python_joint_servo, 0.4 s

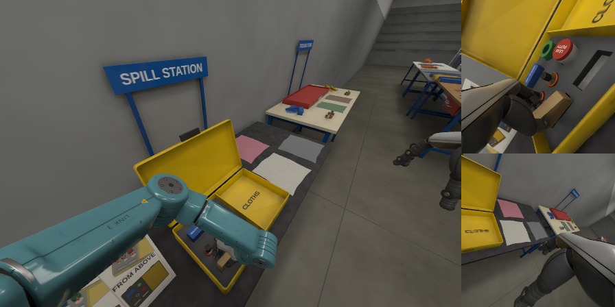R joints 65 71 -28 127 -104 99 -136, 400 -334 469, 0 0 -100, 100 0 0, 96, tips 15 -12 123, 21 106 124, 4 106 125. L joints 69 -1 -118 86 66 -104 152, 313 74 77, -25 16 -96, -52 -85 0, 19, tips 16 -30 124, 22 -63 125, 4 -63 125. Torso joints 450. Base. Camera 115 15 702, 79 14 -60, 17 -99 0
right.servo_j([1.131, 1.238, -0.483, 2.210, -1.824, 1.735, -2.373])
right.gripper.move(0.096)
right.move_thumb(0.015, -0.012, 0.123)
right.move_index(0.021, 0.106, 0.124)
right.move_middle(0.004, 0.106, 0.125)
left.servo_j([1.211, -0.026, -2.053, 1.500, 1.144, -1.816, 2.649])
left.gripper.move(0.019)
left.move_thumb(0.016, -0.030, 0.124)
left.move_index(0.022, -0.063, 0.125)
left.move_middle(0.004, -0.063, 0.125)
torso.move(0.450)
base.move(0.000, 0.000, 0.000)

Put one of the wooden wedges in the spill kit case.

right.servo_j([1.134, 1.237, -0.483, 2.210, -1.823, 1.737, -2.373])
left.servo_j([1.176, -0.024, -2.041, 1.469, 1.104, -1.817, 2.630])
left.gripper.move(0.004)
left.move_thumb(0.018, -0.049, 0.117)
left.move_index(0.020, -0.050, 0.121)
left.move_middle(0.004, -0.058, 0.123)
